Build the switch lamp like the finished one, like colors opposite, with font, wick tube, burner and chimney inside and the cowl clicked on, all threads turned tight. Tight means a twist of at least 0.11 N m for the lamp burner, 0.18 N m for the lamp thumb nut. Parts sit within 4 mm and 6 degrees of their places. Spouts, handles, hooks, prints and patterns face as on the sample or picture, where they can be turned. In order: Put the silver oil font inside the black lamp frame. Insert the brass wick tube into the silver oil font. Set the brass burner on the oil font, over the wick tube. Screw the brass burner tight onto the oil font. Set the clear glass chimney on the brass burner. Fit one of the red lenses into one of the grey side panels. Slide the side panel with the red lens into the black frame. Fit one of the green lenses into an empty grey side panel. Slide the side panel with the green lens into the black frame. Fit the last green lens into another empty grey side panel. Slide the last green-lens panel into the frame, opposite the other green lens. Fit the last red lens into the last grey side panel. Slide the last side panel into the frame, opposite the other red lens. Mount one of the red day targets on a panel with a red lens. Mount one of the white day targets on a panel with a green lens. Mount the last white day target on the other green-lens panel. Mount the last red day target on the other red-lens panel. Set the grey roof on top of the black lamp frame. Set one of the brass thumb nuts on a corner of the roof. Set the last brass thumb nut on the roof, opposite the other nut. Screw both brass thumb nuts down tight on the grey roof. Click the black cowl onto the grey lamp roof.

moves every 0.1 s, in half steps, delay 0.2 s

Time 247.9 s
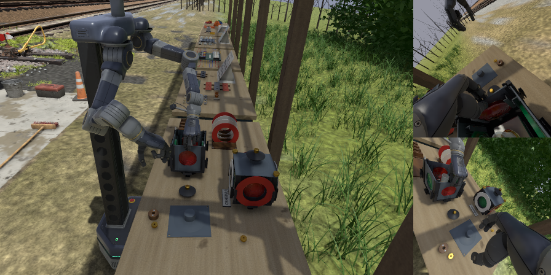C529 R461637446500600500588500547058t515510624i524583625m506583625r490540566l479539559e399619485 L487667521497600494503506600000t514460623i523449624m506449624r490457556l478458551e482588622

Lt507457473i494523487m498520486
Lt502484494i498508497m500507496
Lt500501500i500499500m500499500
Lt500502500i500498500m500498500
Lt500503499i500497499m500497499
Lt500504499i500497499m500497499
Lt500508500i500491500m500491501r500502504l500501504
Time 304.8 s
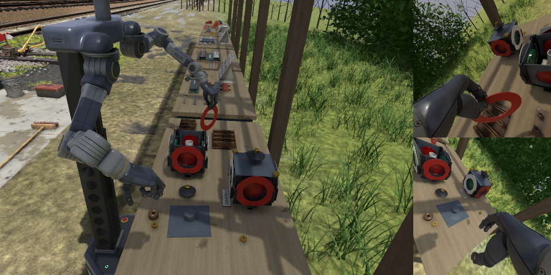C529 R461637398500600500588500548058t515510624i524583625m506583625r490540566l479539559e399619436 L514647603508599493423510563000t515459623i524449626m506448625r490457556l478458551e435565666

L461490447500540500500e504528498
L461490447498540500500e512524494
L461490447498538500500i490531479
L461490447500538500500
L461490449500538500500
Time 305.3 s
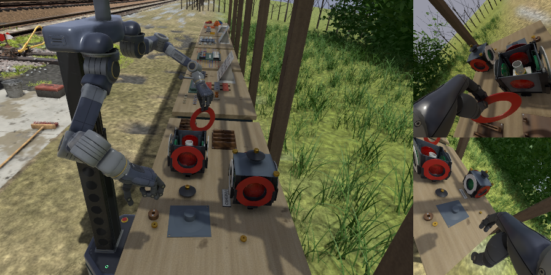C529 R462637398500600500588500548058t515510624i524583625m506583625r490540566l479539559e399619436 L504644588505599491451511587000t515459623i524449626m506448625r490457556l478458551e435572666

L461488449500538500500
L461490449500538500500e536510483
L463492449500538500500e540508481
L467502455500532500500e538512479
L473516463500526500500e530518483
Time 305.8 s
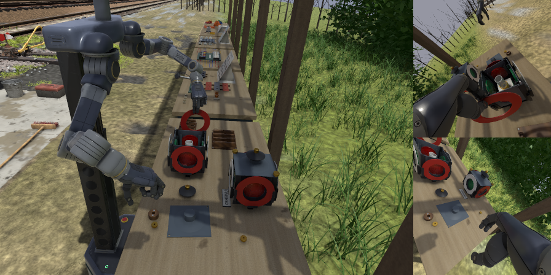C529 R461637398500600500588500548058t515510624i524583625m506583625r490540566l479539559e399619436 L493642574502599490485510598000t515459623i524449625m506448625r490457556l478458551e442576663

L482532480498516500500e520522484
L490538492498508500500
L494524500
L498508502
hold
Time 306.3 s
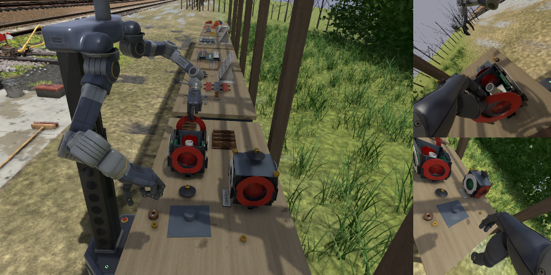C529 R462637398500600500588500548058t515510624i524583625m506583625r490540566l479539559e399619436 L488649566500599489503511599000t515459623i524449625m506448625r490457556l478458551e449581659

hold
hold
L498502500
L496506498498498500500
L496508496496496500500
L496508496496496500500
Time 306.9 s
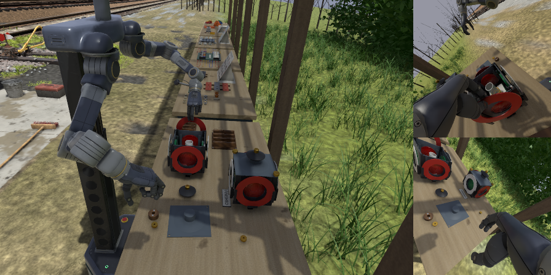C529 R461637398500600500588500548058t515510624i524583625m506583625r490540566l479539559e399619436 L489649566500599489502511599000t515459623i524449625m506448625r490457556l478458551e449582659

L498508496496498500500
L498508496
L498510498498498500500
L498510500
L498510502
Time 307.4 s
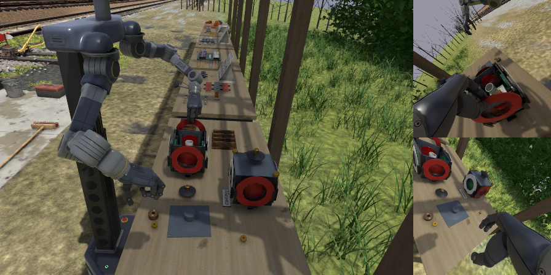C529 R461637398500600500588500548058t515510624i524583625m506583625r490540566l479539559e399619436 L488652565500599486500514599000t515459623i524449625m506448625r490457556l478458551e448585658

L498510502
L498508502
L496504502t509450462
hold
hold
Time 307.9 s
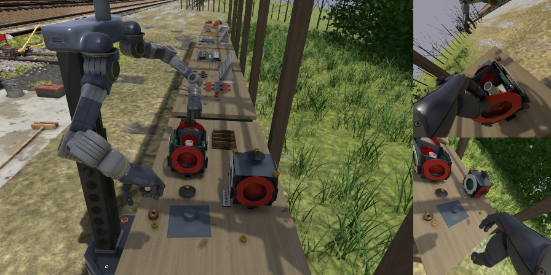C529 R461637398500600500588500548058t515510624i524583625m506583625r490540566l479539559e399619436 L489655564500599485499515599000t515459623i524449625m506448625r490457556l478458551e447588658

L498500502
L498512502
L496526502
L496530502e502514494
L498526502
L498520500
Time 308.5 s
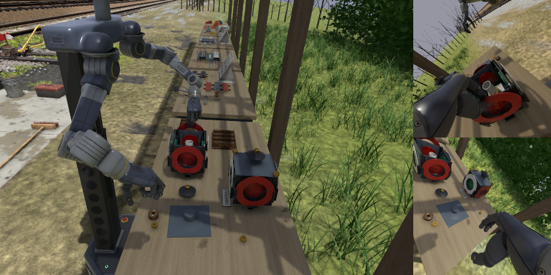C529 R461637398500600500588500548058t515510624i524583625m506583625r490540566l479539559e399619436 L488658564500599485499515599000t515459623i524449625m506448625r490457556l478458551e447590657

L498516502
L498508502
hold
hold
L498500504t504471485i495517491m498515491
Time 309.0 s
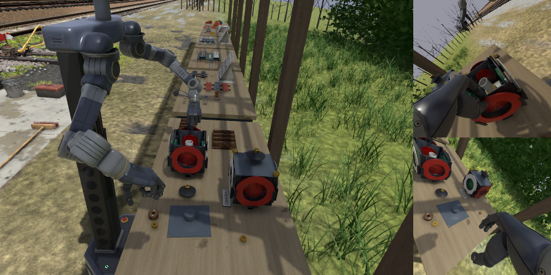C529 R461637398500600500588500548058t515510624i524583625m506583625r490540566l479539559e399619436 L488663565500599485499515599000t515459623i524449625m506448625r490457556l478458551e447593656

L498498506t500499500i500501500m500501500
Lt500501500i500499500m500499500
Lt500502500i500497500m500497500
Lt500502499i500497499m500497499
Lt500506500i501491500m500492500r500501502l500501501
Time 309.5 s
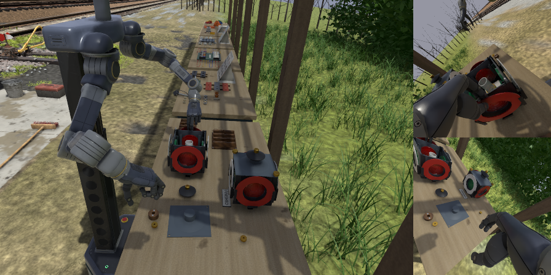C529 R462637398500600500588500548058t515510624i524583625m506583625r490540566l479539559e399619436 L488663565500599485499515599000t515462624i524447626m507447625r490457556l478458551e446593657

Lt500506500i500491500m500491500r500502506l501502505
Lt500504501i500493500m499491501r500501504l500501503
Lm499492502r500501503l501502505
Li500495501r500501505l501501504
Li500495501m500494502
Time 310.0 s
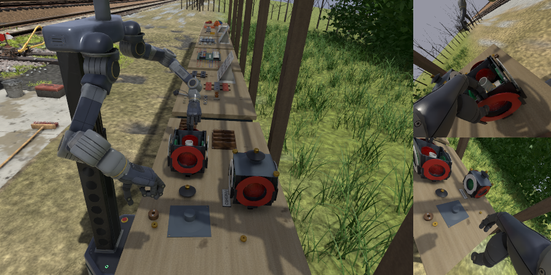C529 R461637398500600500588500548058t515510624i524583625m506583625r490540566l479539559e399619436 L488663566500599485499515599013t515469624i524441624m506440624r490459560l478459555e446593657

Lm500494502r500500504
Ll500500502
Li500495502m500494503
Lm501494503
R500502502t500496500i500504500m500504500 L498498496i501495502
R510512516500506500500t500493500i500507500m500507500 L498480496m501494503
R521526536500510500500t500494500 L498458498i501495501
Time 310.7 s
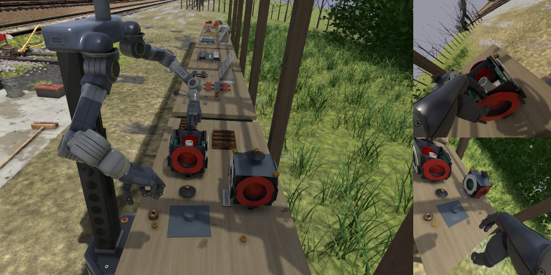C529 R461637399500600500588500548058t515510624i524583625m506583625r490540566l479539559e399619436 L488663566500599485499515599015t515469624i523439625m506438625r490460566l478461560e446592657

R531540555500516500500 L498444510i500498500m500499500e500460514
R539550571500520500500 L495440528502498500500i500503499m500504498
R544552579500522498500e518558580 L493452556504498500500m500505498
R546554583500522498500e530556591 L494468580504496500500
R546556583500522500500e534550599 L494478594504494500500
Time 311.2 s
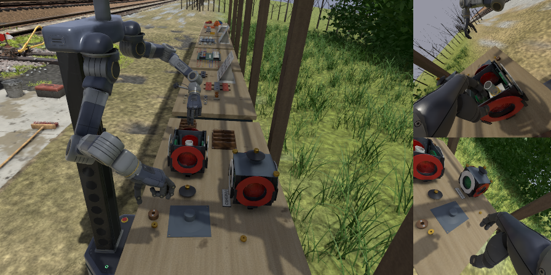C529 R468645409500600500593500537071t515504624i524590625m506590625r490540566l479539559e400628447 L488652568500599486499514599019t515468624i524435626m507434626r490460566l478461560e445585660

R546556581500524500500e526540599 L492480598506494500500i500501500
R544556579498524500500 L492480600506494502500
R544556577498522500500 L492478600506494502500e440476517
R546558577500522500500 L492478598506494500500e448476511
R545560575500522500500 L492480596508496500500e452476509
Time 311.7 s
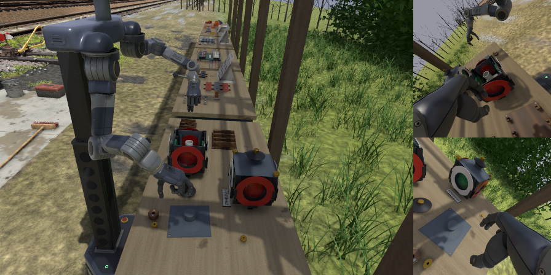C529 R482661431500600500599500516071t515504624i524590625m506590625r490540566l479539559e407640472 L487645593500600491494509599016t515469624i524438626m507438625r490460566l478461560e428579667

R537572565500518500500 L494480598508494500500e458482505
R529586549500514498500 L494478598506494502500e466482503
R515594526500508498500 L492480592506496502500e472482501
R504594510e498500520 L492480584506496500500e476480502
R498578500e500504508 L495486566506496500500e484484502
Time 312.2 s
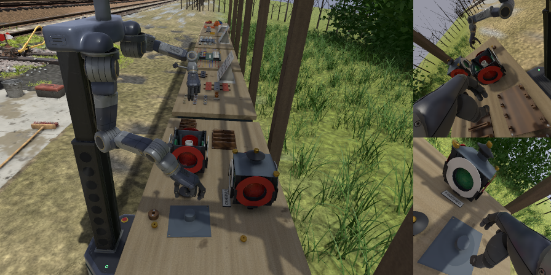C529 R493680449500600500600500498071t515504624i524590625m506590625r490540566l479539559e406642492 L485640620500600496488504599015t515468624i524438626m507438625r490460566l478461560e414573670

R498554498 L495488546504496500500e494494500
R498526494 L498492522e498496500
hold
hold
hold
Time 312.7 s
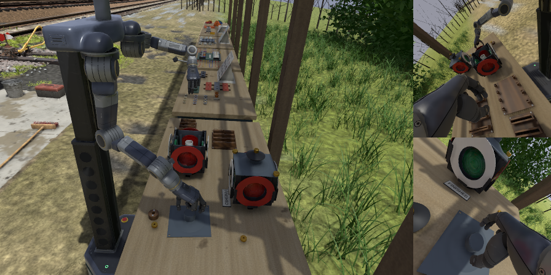C529 R494698451500600500600500497071t515504624i524590625m506590625r490540566l479539559e406642494 L484636636500600500485500599015t515468624i524438626m507438625r490460566l478461560e410570670

hold
hold
hold
R498500496 L496498496
hold
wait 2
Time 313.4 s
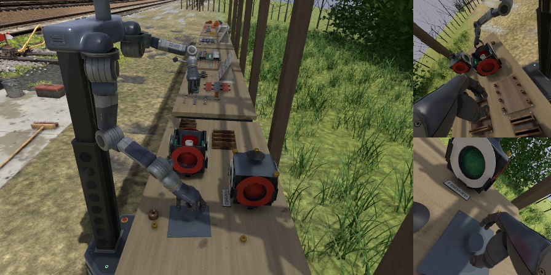C529 R494698451500600500600500497071t515504624i524590625m506590625r490540566l479539559e406642494 L484636636500600500485500599015t515468624i524438626m507438625r490460566l478461560e410570670

R496512498t500509500i500492500m500492500
R496526498t500513500i500488500m500488500
R496534498t500513500i500488500m500488500
R496536498t500511500i500488500m500488500
R498526498t501502500i499498500m500499500
R498516498t501512498i499494499m500495498r500500498l500500499
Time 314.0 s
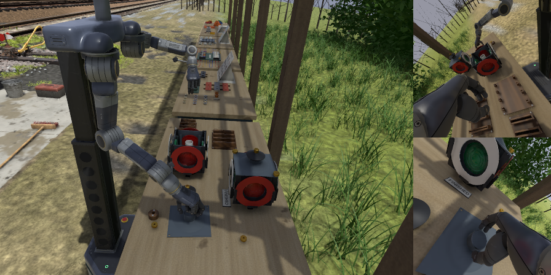C529 R493703450500600500600500497049t515515624i524579625m506579625r490540566l479539559e406642493 L484636636500600500485500599015t515468624i524438626m507438625r490460566l478461560e410570670

Rt502525494i498489498m500490497r500500497l501500497
Rt502532491i499484497m500485496
Rt502530491r500500497l501501497
Rt502533490i498480496m500483495r500500497l501500497
Rl500500498
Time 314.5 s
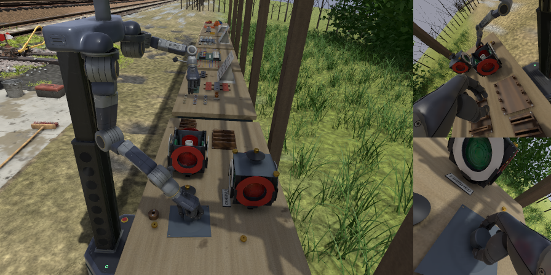C529 R493706450500600500600500497041t515520624i524576625m506575625r490540563l479539557e406642493 L484636636500600500485500599015t515468624i524438626m507438625r490460566l478461560e410570670

Rr500500497l500500498
Rt502533489l500500498
R496500500
R496492500i498482495r500501498l500501498
R498482500
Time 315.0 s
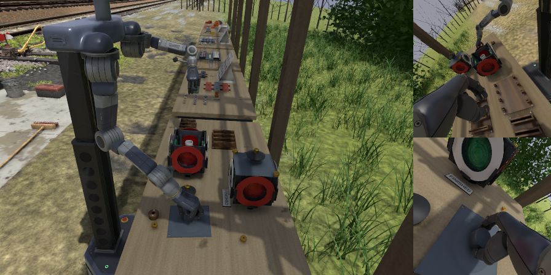C529 R493706450500600500600500497040t515520624i524575626m506575625r490540559l479539553e406642493 L484636636500600500485500599015t515468624i524438626m507438625r490460566l478461560e410570670

R500470498
R498466498i498482496r500501499l500501499
R498476498
R498486498
Rt504532490r499501499l500501500
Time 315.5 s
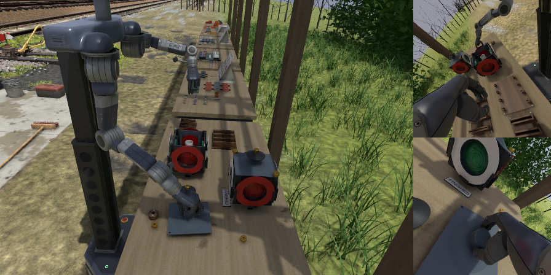C529 R493701451500600500600500497040t514520624i525575625m507575625r490541557l478541551e406642494 L484636636500600500485500599015t515468624i524438626m507438625r490460566l478461560e410570670

hold
R498494498t504531491i497483496m499485496r499501499
R498474498t503530491i497484496
R498448500t503529491
R498420500
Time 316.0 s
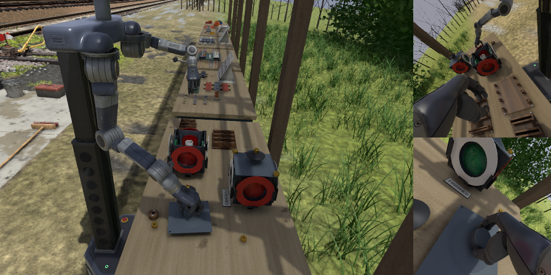C529 R493700450500600500600500497040t514520624i525575625m506575625r489543556l478542551e406642494 L484636636500600500485500599015t515468624i524438626m507438625r490460566l478461560e410570670

R498402500
R498392502500498500500
R498392512500494500500
R495396526500488500500
R495402542500480500500
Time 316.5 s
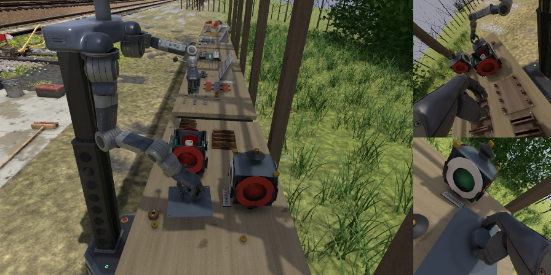C529 R493676451500600500600500498040t514520624i524575625m506574625r489543556l478542551e406642493 L484636636500600500485500599015t515468624i524438626m507438625r490460566l478461560e410570670

R495416560502472500500
R495432574502466500500
R492450580500462500500e503498470
R492464580500462500500
R492474578502462500500
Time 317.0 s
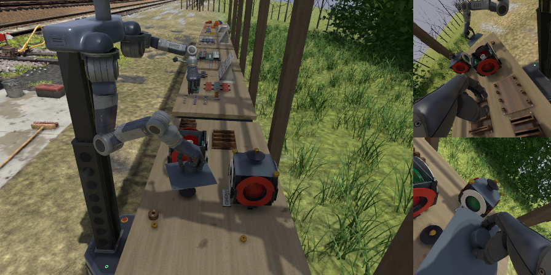C529 R492654466500600499598500522040t514520624i524575625m506574625r489543556l478542551e407642485 L484636636500600500485500599015t515468624i524438626m507438625r490460566l478461560e410570670

R492478580502462500500
R492480580500462500500
R492478580500462500500
R492478578502464500500
R494478578502464500500
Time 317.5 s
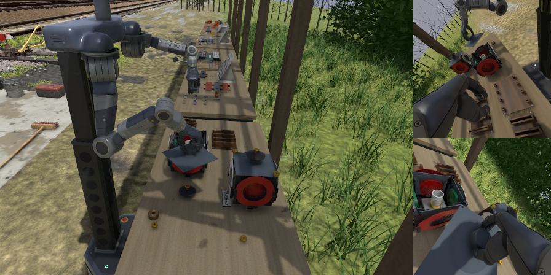C529 R491648489500600499583500555040t514520624i524575625m506574625r489543556l478542551e409642479 L484636636500600500485500599015t515468624i524438626m507438625r490460566l478461560e410570670

R492480578502464500500e539486449
R492480580502462500500e547482451
R492478578500462500500
R492478578500464500500
R494478580502464500500
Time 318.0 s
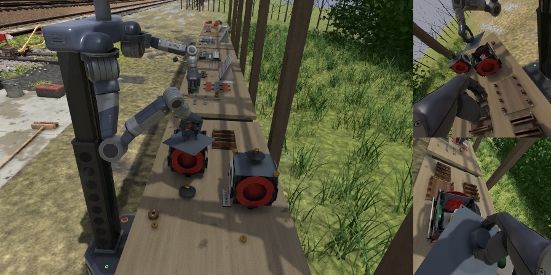C529 R490643511500600499559501581040t514520624i524575625m506574625r489543556l478542551e418638468 L484636636500600500485500599015t515468624i524438626m507438625r490460566l478461560e410570670

R494478580502464500500
R492484576502464500500
R493496572502466500500
R493520560502472498500
R493542542502480498500
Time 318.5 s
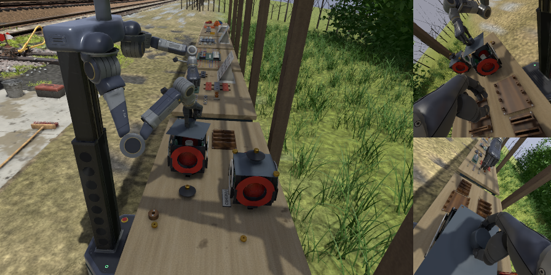C529 R488639533499600499528501596040t514520624i524575625m506574625r489543556l478542551e438631463 L484636636500600500485500599015t515468624i524438626m507438625r490460566l478461560e409570670

R496550520502488500500
R496544506e482510504
R498524498e488506498
R498506496
hold
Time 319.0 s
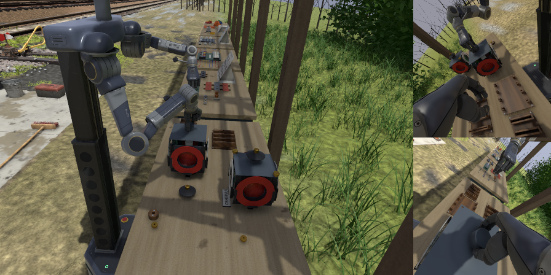C529 R488650541499600500515500599040t514520624i524575625m506574625r489543556l478542551e439632466 L484636636500600500485500599015t515468624i524438626m507438625r490460566l478461560e409570670

hold
hold
R496502498
R498506498500498498500
R498508498500496498500
